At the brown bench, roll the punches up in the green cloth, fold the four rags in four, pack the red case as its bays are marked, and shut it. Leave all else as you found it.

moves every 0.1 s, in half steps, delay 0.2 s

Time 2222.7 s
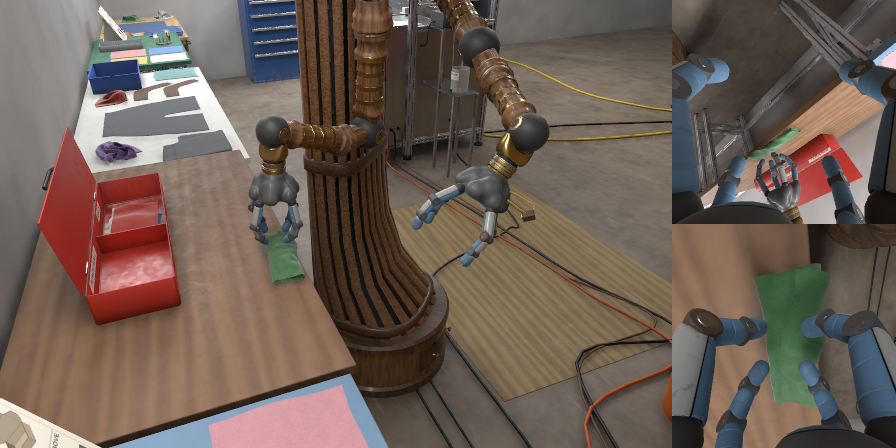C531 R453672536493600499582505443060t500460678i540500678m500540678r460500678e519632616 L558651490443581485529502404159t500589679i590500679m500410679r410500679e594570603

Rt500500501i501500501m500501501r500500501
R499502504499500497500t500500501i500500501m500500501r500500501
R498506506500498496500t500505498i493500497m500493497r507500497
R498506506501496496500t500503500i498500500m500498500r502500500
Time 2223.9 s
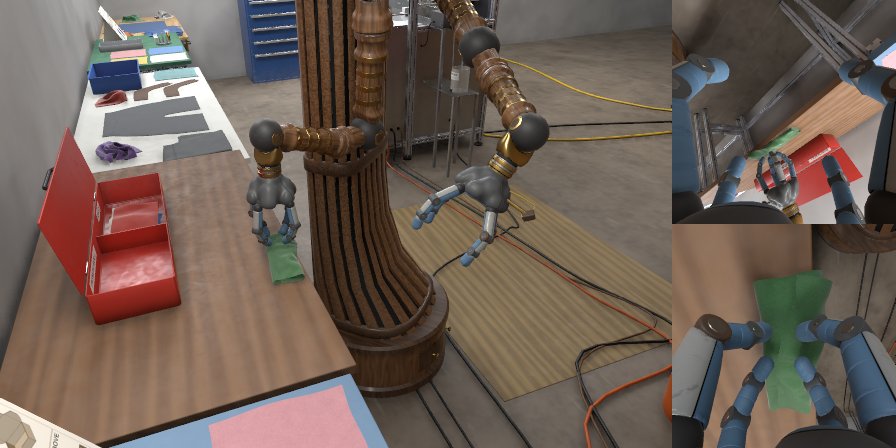C531 R453675537499600500585501448044t500468679i531500679m500532679r469500679e518633614 L558651490443581485529502404159t500589679i590500679m500410679r410500679e594570603

R499506504t500501499i498500499m500498499r502500499
R500508504t500504499i494500498m500494498r506500498
R501508503t500497502i504500503m500504503r496500503
R497504501t500498501i502500501m500502501r498500501
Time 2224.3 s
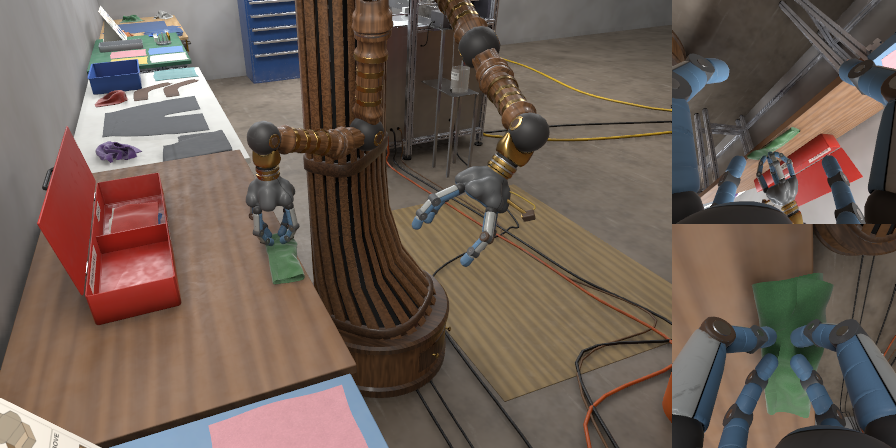C531 R453677537501600500586500448029t500475676i523500676m500524676r477500676e518633614 L558651490443581485529502404159t500589679i590500679m500410679r410500679e594570603

Rt500503499i495500498m500495498r505500498
R495500502t500503501i498500501m500498501r502500501
Ri499500502
R497500501t500502501i500500502m500500502r500500502
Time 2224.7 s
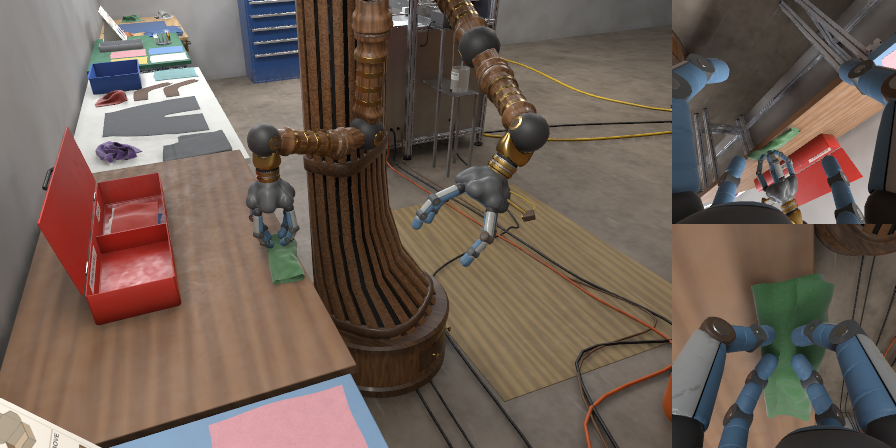C531 R453678537501600501586500448031t500474678i524500677m500525677r476500677e518633614 L558651490443581485529502404159t500589679i590500679m500410679r410500679e594570603

R497500501t500503501i498500501m500497501r503500501
R496502500t500504501i497500501m500496501r503500501
R496502500t500504500i496500500m500496500r504500500
Rt500504500i496499500m500495500r504500500
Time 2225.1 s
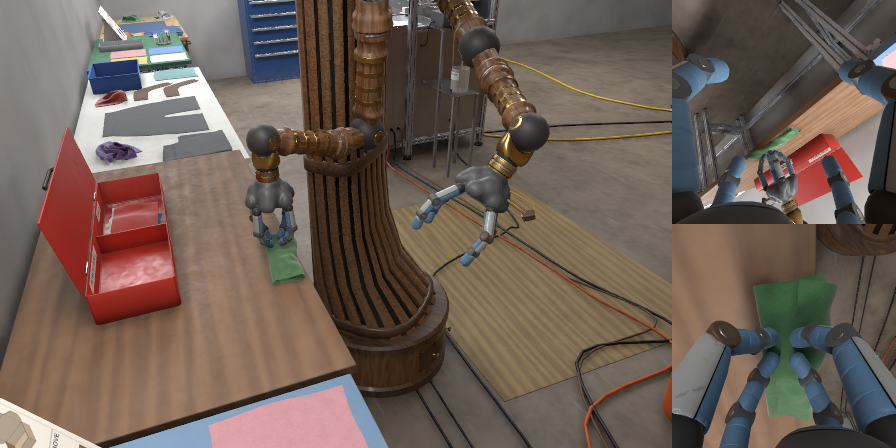C531 R452678537501600500586500448025t500478679i521500678m500522679r479500678e518633613 L558651490443581485529502404159t500589679i590500679m500410679r410500679e594570603

R497502503t500506497i492499496m500491496r509500496
R497502503t500512494i484500491m500483490r517500491
R497502503t500515491i479500487m500478486r522500487
Rr517501489
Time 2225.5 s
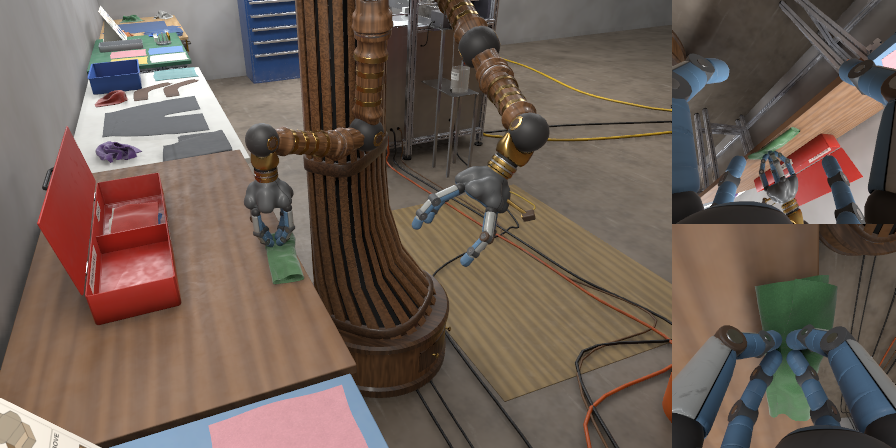C531 R451678537501600500586500448013t500484678i516500678m500517678r485500678e517633613 L558651490443581485529502404159t500589679i590500679m500410679r410500679e594570603

Ri486500491m500484490
hold
hold
hold
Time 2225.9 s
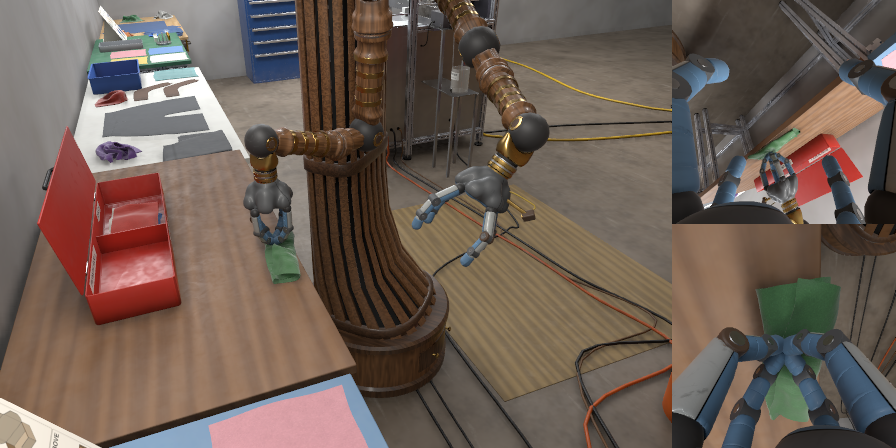C531 R451678537501600500586500448003t500489676i509500674m500511675r491500675e517633613 L558651490443581485529502404159t500589679i590500679m500410679r410500679e594570603

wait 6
R497494501
R497488501497500501500
R497486501
R497488503t500510494
hold
